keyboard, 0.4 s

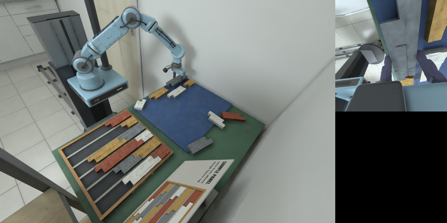R 98 650 933, -1 100 0, 73 0 -69, 49. Camera 700, 5 74 67, 100 -7 0

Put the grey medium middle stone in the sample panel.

> a38 r33 s63 e21 x10
